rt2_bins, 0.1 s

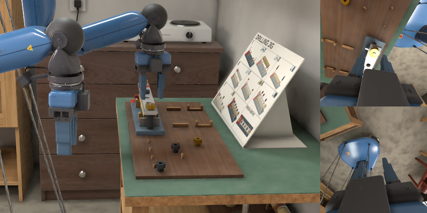R 244 -229 890, 0 0 -100, 0 -100 0, 46. L 402 214 872, 0 1 -100, -96 -29 0, 42. Base. Camera 444 -1202 1295, -1 95 -31, 100 2 4

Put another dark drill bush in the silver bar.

0 128 128 128 128 128 128 131 131 109 127 128 128 133 142 128 128 128
